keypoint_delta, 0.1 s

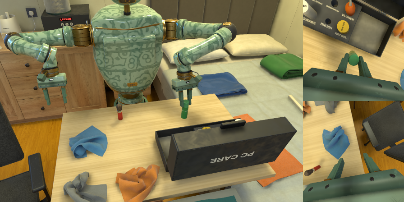R -422 616 834, 6 96 -26, -98 0 -21, 60. L 159 642 857, 9 96 -25, -92 -1 -38, 29. Base. Camera 811, 0 59 81, 100 0 0

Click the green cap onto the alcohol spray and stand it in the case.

R500500500500500500500500500 L542500500529499511477498492 B500500500
